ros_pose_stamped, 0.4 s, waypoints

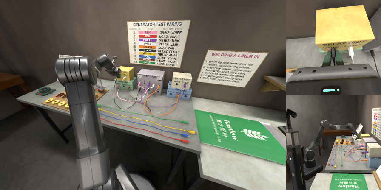R 645 -441 150, 31 -53 -79, -87 -50 0, 15. Base. Head -42 34. Camera -103 -61 500, 61 -55 -57, -67 -74 0
pose: {position: {x: 0.6446, y: -0.4414, z: 0.1496}, orientation: {x: 0.819, y: -0.473, z: 0.282, w: 0.161}}
gripper: {position: 0.0146}
base: {forward: 0.0000, left: 0.0000, turn_left: 0.000}
head: {pan: -0.739, tilt: 0.601}

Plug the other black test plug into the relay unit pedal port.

pose: {position: {x: 0.6441, y: -0.4410, z: 0.1493}, orientation: {x: 0.819, y: -0.473, z: 0.282, w: 0.161}}
gripper: {position: 0.0256}
base: {forward: -0.0001, left: 0.0002, turn_left: 0.000}
